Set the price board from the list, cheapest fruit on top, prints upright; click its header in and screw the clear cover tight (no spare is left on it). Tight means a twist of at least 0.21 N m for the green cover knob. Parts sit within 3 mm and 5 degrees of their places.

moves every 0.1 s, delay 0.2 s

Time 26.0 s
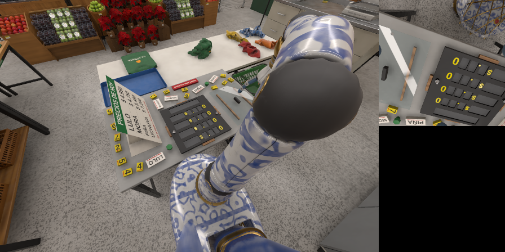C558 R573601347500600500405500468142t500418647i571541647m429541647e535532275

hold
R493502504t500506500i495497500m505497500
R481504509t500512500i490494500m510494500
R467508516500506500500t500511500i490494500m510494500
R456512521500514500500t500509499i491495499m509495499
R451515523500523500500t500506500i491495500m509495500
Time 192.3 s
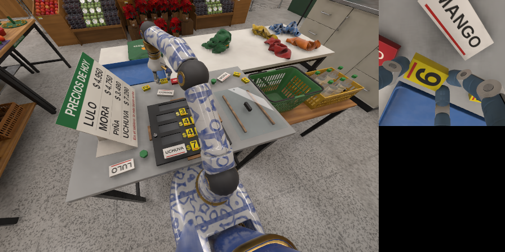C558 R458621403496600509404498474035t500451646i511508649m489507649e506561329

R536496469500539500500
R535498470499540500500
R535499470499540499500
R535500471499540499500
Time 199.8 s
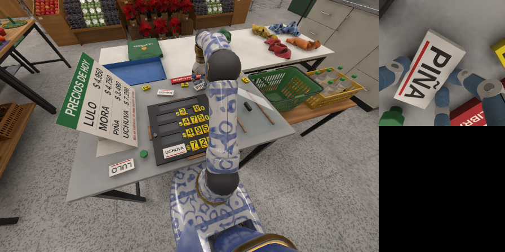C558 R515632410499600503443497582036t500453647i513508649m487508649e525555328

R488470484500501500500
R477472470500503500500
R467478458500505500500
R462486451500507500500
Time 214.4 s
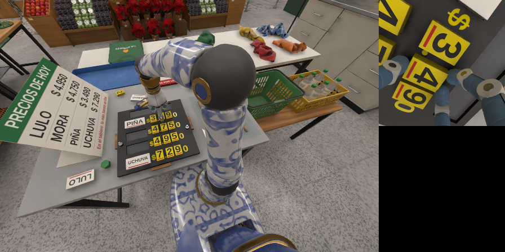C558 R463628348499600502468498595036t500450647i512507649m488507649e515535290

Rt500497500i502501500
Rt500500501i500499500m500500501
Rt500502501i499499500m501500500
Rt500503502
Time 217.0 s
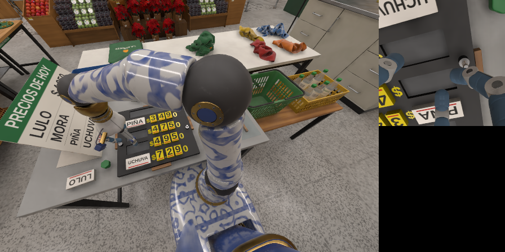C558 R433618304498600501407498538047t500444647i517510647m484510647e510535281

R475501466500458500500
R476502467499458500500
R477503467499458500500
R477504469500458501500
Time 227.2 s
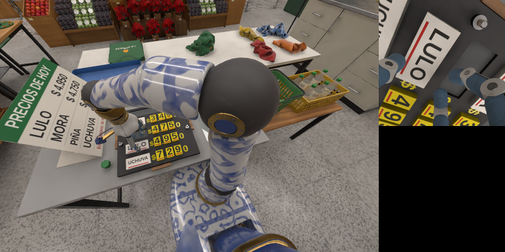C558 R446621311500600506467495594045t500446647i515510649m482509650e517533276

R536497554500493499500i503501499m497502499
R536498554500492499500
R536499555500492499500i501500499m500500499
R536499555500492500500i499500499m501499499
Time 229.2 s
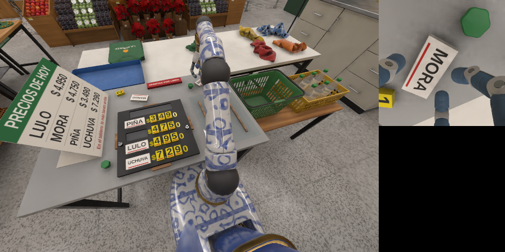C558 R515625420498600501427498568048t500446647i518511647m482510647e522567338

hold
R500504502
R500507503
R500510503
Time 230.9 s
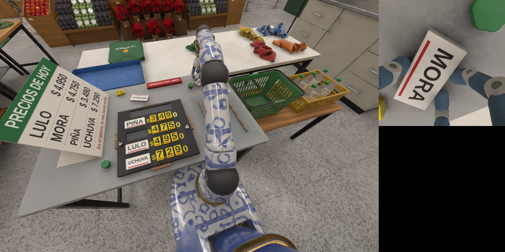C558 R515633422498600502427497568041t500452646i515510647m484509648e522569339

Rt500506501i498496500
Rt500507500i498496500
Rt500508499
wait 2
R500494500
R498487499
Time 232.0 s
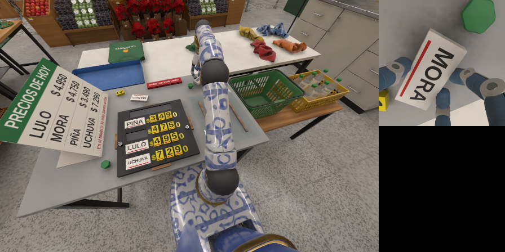C558 R513626420498600502427497568038t500454647i515509649m486510648e521568338

R463486453500505500500
R462490451500507500500
R461494451499508500500
R461496451499509500500
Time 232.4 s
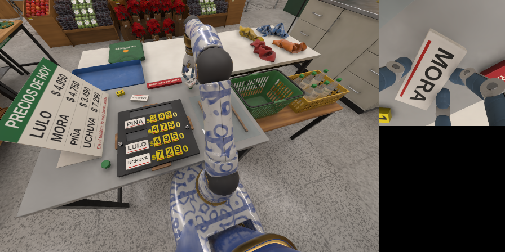C558 R500619403498600504431496573038t500454647i515509649m486510648e517551323

R461497452499509500500
R461498452499509500500
R461499452499510500500
R461500451499510500500
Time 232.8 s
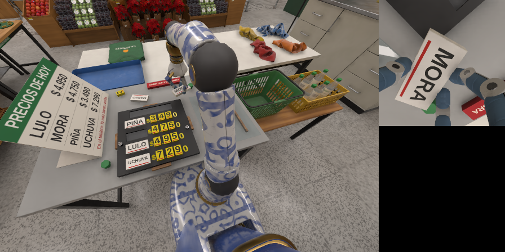C558 R484617382499600504442496581038t500454647i515509649m486510648e514541306

R461500451499509500500
R462500452499509500500
R461500452500509500500
R461501452500509500500
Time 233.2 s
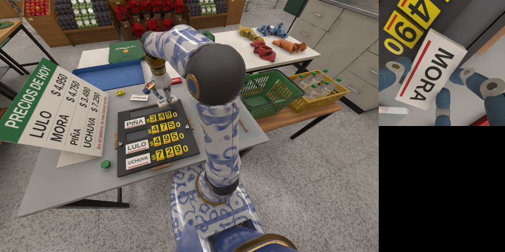C558 R468617361500600504454497588038t500454647i515509649m486510648e513537293

R461502452499508500500
R462502453499507500500
R462505453499505500500
R464508455499504501500
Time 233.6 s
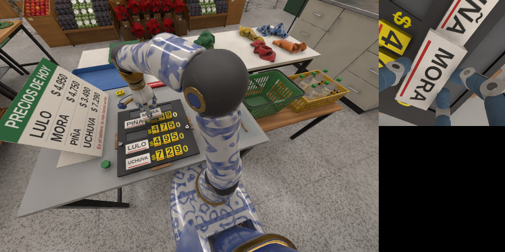C558 R452618340502600504465497594038t500454647i515509649m486510648e511535286

R472513466
R482516478
R492512489
R498504497
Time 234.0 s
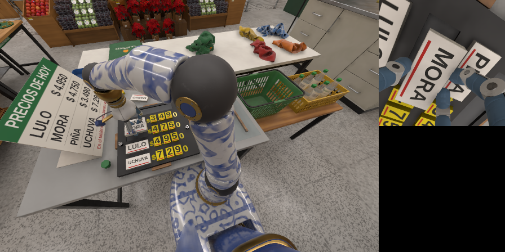C558 R439622323502600503470497595038t500454647i515509649m486510648e507536284

hold
hold
R500500500
hold
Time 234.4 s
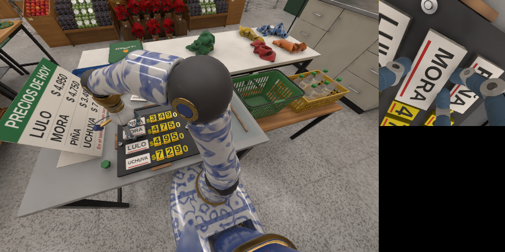C558 R437624321501600503470498595038t500454647i515509649m486510648e506536284

R501501500500500501500
R503503500500501503500
R503505500500501503500
R502507500
R500508501
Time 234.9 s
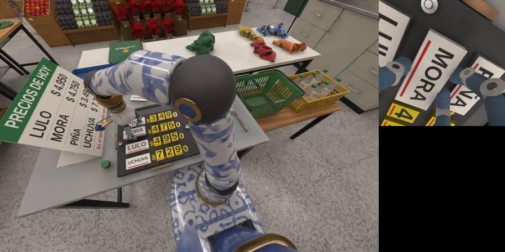C558 R438625321499600503470497595038t500454647i515509649m486510648e507536284

R500506500
R500504500
hold
hold
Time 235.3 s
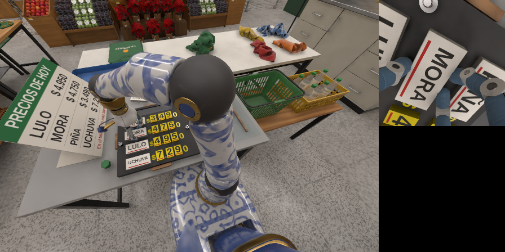C558 R438628321498600503471497596038t500454647i515510649m486510648e507536284

Rt500499499
hold
Rt500489500i504500500m497502500
Rt500488500
Rt500489500
Rt500496500i504500500m499501500
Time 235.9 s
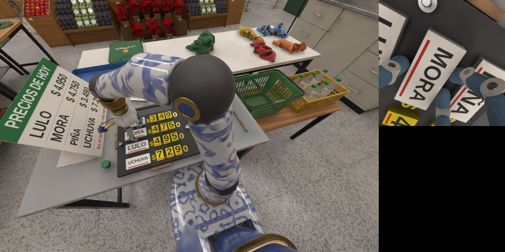C558 R438629322498600503471497596044t500447647i516509649m485511648e507536284

Rt500497500i503501499
Rt500498500i503502499m501499500
Ri501502499
Rt500498500i498500499
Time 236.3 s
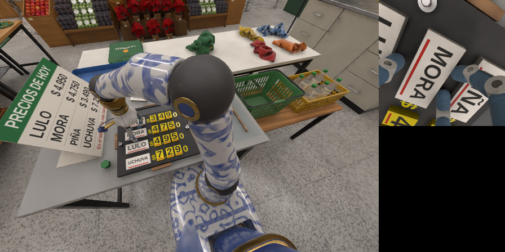C558 R438629322498600503471497596049t500445647i520510648m483512648e507536284

hold
Ri498499499
hold
Rt500497499
hold
R501496499
R501490499t500496500
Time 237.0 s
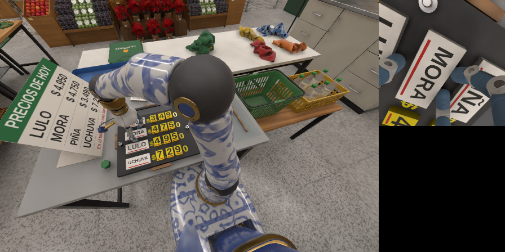C558 R438629321498600503470497595048t500445647i518511647m484511648e507536284

R502484506500498500500t500496501
R504480518500493500500
R508481530499484500500t500502501
R510487538499471500500t500504500m499500499
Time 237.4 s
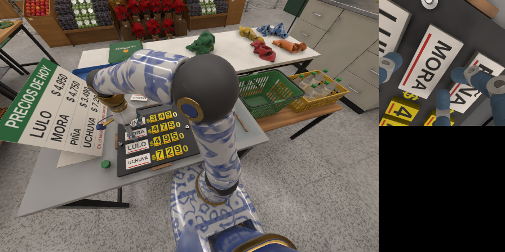C558 R438624323498600503468497595050t500441647i518510647m484511648e508535284

R510494541499463500500m498500499
R509497539498459500500t500502499
R509499535498458500500m499500499
R509499533498457500500
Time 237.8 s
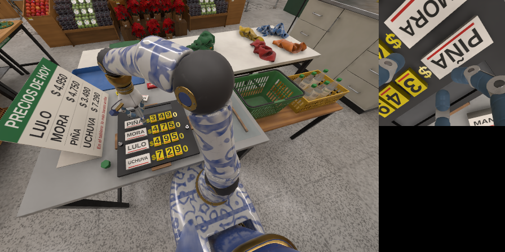C558 R442619339497600500431498573048t500445647i518510647m483511647e507537289

R508499532499457499500
R507500531499457498500m499500500
R507500530499457498500
R507500529498458498500
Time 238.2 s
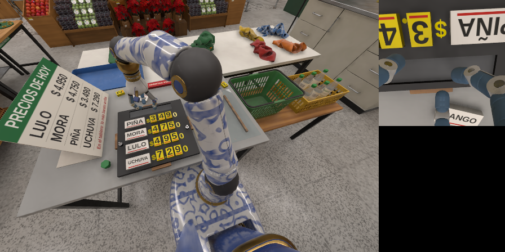C558 R445618353498600495402499518048t500445646i518510647m483511647e505541299

R507500528499458498500
R506500529499457498500
R507500529499457498500
R507501530500457498500
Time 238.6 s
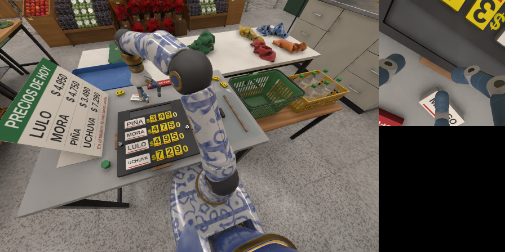C558 R448618365504600494410501457048t500445646i518510647m482511647e503547310

R507500530500457498500
R508500531501458498500
R508502533501458498500
R508502535501458498500
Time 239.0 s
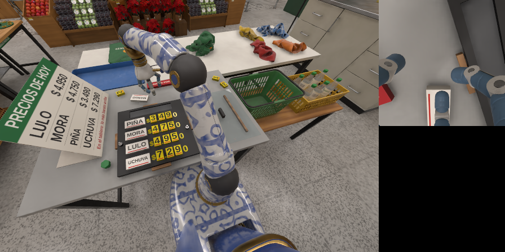C558 R451618378510600497453502412048t500445646i518510647m482511647e501554319

R509505539501460498500
R511508544502462498500
R511514541502471499500
R507520531501485499500
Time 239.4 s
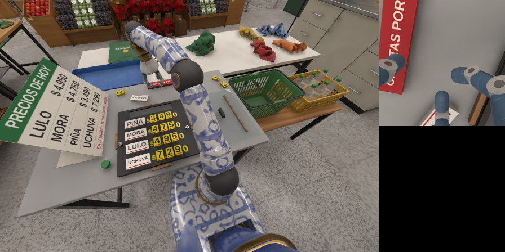C558 R455620394511599504511503401048t500445646i518510647m482511647e500562327

R504517519501495500500
R501509508
hold
hold
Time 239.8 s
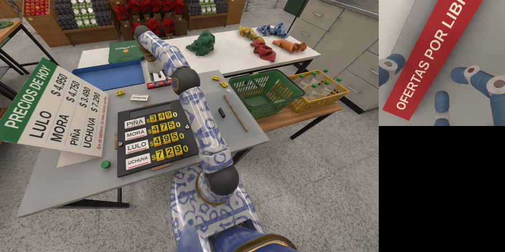C558 R458627406510599508531504405048t500445646i518510647m482511647e499572335

hold
Rt500497500i497498500m503498500
hold
R500500500i497498500m503498500
Ri497498500m503498500
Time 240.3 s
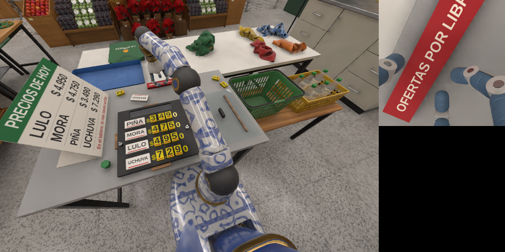C558 R458627406510599508531505405047t500444646i517510647m483510647e499572335

Ri498499500
hold
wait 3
R500504500
R500509501501499500500
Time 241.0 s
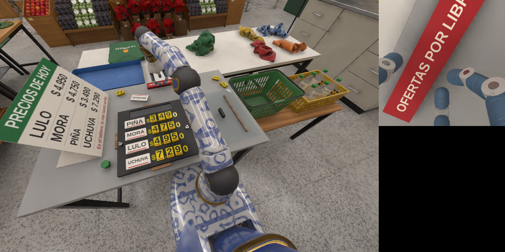C558 R458627406510599508531505405043t500443646i514508647m487508647e499572335

R500513501
R500514500
R500510500
hold
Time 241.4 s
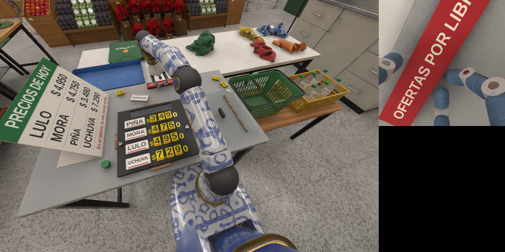C558 R458632406510599509532505405043t500443646i514508647m487508647e499571335

hold
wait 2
Rt500509500i497498500m503498500
hold
Ri497498500m503498500
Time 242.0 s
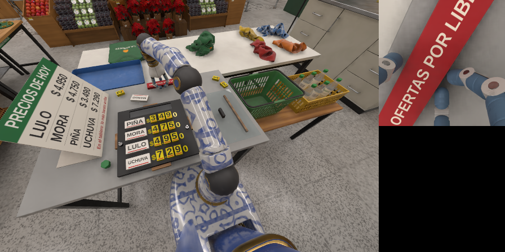C558 R458633406510599509532505405043t500443646i514508647m487508647e500571335

Rt500505500i496498500m504498500
Rt500507500
Rt500509500m504497499
Rt500509500i496497499
Rt500510499m503496498
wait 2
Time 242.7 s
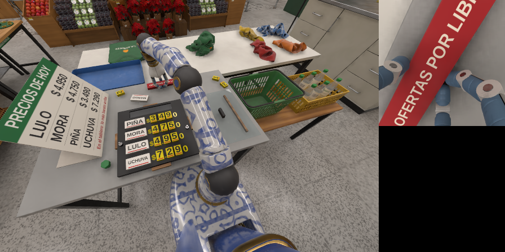C558 R458633406510599509532506405033t500451647i510507648m490507648e500571335

R501496500
R501490500
R500485500
R499482500
R500480499
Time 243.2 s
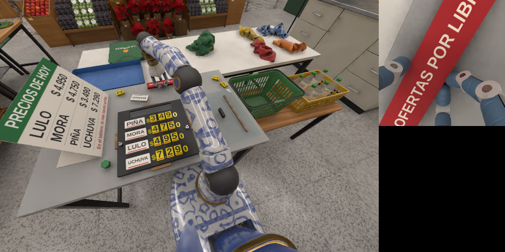C558 R458631406510599509531505405033t500452647i510508649m490508648e500571335

R500479499
R500486500
hold
hold
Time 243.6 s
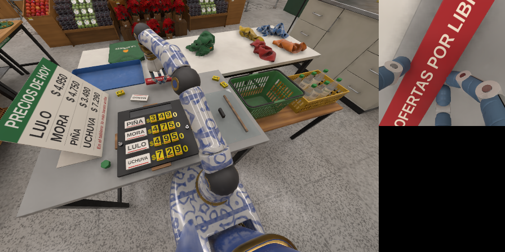C558 R458623406510599509532506405033t500452647i510508649m490508648e498572334

hold
hold
B496500500
B483500500
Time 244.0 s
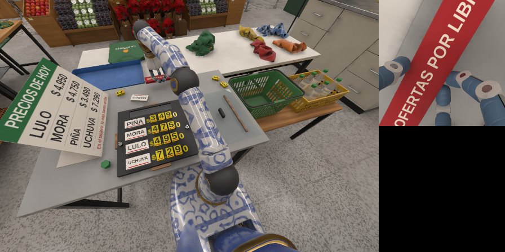C558 R458622406510599509532505405033t500452647i510508649m490508648e498572334

B467500501
R501497497 B456500501
B454500501
B461500500
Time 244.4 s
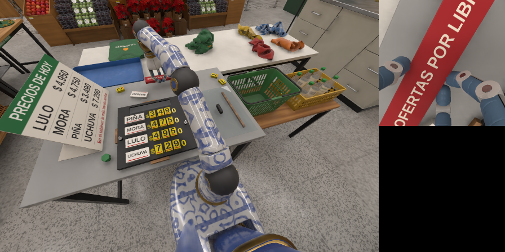C558 R458622406510599509532505405033t500452647i510508649m490508648e497572337

B475500500
hold
hold
hold
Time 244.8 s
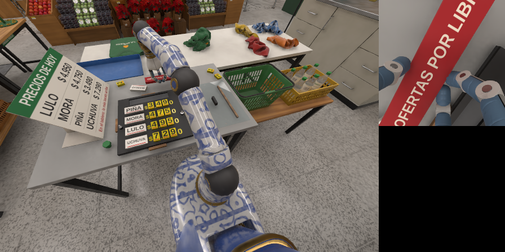C558 R458622406510599509532506405033t500452647i510508649m490508648e498572335

hold
hold
hold
R500498500
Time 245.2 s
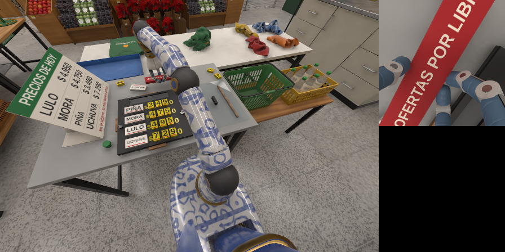C558 R458622406510599509532505405033t500452647i510508649m490508648e498572334

R500494500e500494500
R500487500e500486500
R500480500e500480500
R500475500e499479500
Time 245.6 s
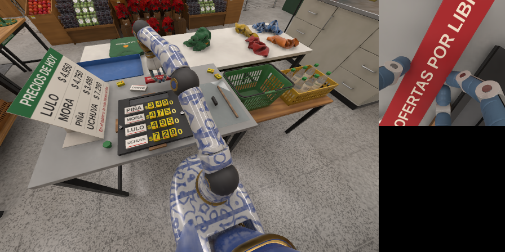C558 R458622406510599509532505405033t500452647i510508649m490508648e498573334

R500472500e498479500
R500473500e499479500
R500475499e499478500
R500478500e500478500
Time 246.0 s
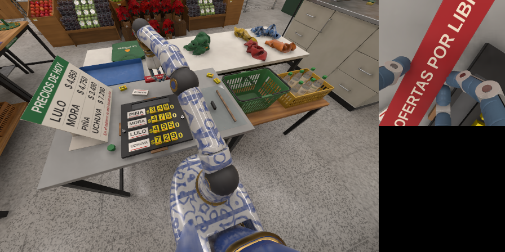C558 R458620406510599509532506405033t500452647i510508649m490508648e497574334

R500479500e500477500
R500478500e500477500
R500476500e500478500
R500477500e500478500
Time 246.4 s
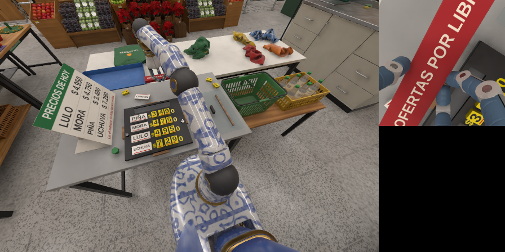C558 R458621406510599509532505405033t500452647i510508649m490508648e497574334

R501478500e500477500
R500480499e501477499
R500485499e503477499
R500493500e502486500
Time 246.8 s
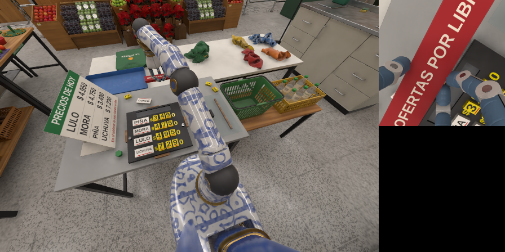C558 R458621406510599509532505405033t500452647i510508649m490508648e497574334

hold
hold
hold
hold
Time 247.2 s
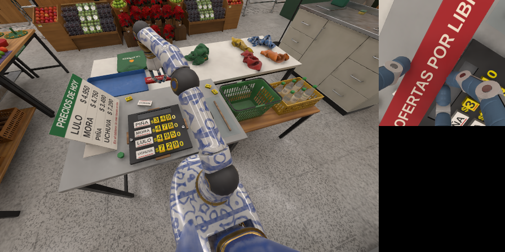C558 R458623406510599509532505405033t500452647i510508649m490508648e498572334

hold
B499493500
B499480500
B500467500
B500461500
